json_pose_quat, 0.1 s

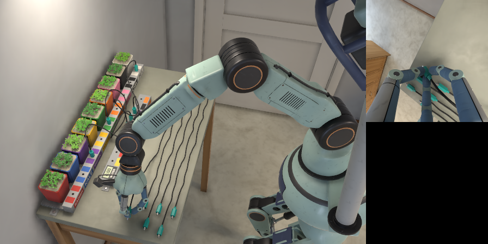R 501 306 896, 1 36 -93, -3 -93 -36, 10, tips 0 -13 144, 12 6 144, -11 5 144. Base. Camera 214 810 1909, 16 -65 -74, -97 -23 0
{"arm": {"position": [0.501, 0.306, 0.896], "rotation": [0.182, -0.983, 0.016, -0.001], "gripper": 0.010, "thumb": [0.000, -0.013, 0.144], "index": [0.012, 0.006, 0.144], "middle": [-0.011, 0.005, 0.144]}, "base": [0.000, 0.000, 0.000]}

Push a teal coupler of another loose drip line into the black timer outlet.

{"arm": {"gripper": 0.001, "thumb": [0.000, -0.004, 0.140], "index": [-0.004, -0.001, 0.135], "middle": [0.005, -0.001, 0.135]}}
